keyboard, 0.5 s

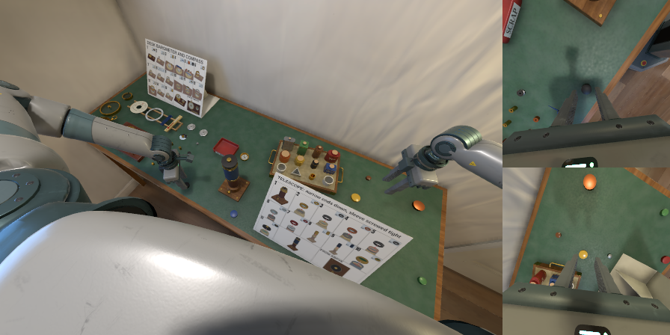R 505 635 286, 0 100 1, -19 1 -98, 41. L -306 771 364, 0 100 0, 18 0 -98, 43. Base. Camera 813, 0 87 49, 100 0 0

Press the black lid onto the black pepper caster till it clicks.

L> d2 f1
